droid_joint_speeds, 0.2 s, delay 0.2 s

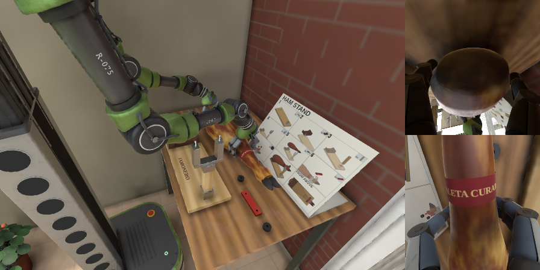R joints -10 8 76 -16 -49 -154, 569 -154 74, -2 2 -100, -99 17 2, 66, tips 0 -40 145, 12 40 147, -12 45 146. L joints 7 16 53 68 -42 129, 618 137 64, 9 -57 -82, 96 -16 22, 126, tips 0 78 143, 12 -70 147, -12 -81 143. Torso joints 750. Base. Camera 108 -615 646, 39 69 -61, 87 -49 0

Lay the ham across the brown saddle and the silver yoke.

[-0.02, 0.01, -0.01, -0.01, 0.00, 0.02, 0.60, 0.000, 0.000, 0.000, 0.000, 0.000, 0.000, 0.000, 0.000, 0.000, -0.02, -0.01, 0.01, -0.01, 0.01, 0.01, 0.08, 0.000, -0.089, 0.012, 0.000, 0.072, 0.014, 0.000, 0.068, 0.015, 0.000, 0.000, 0.000, 0.00]
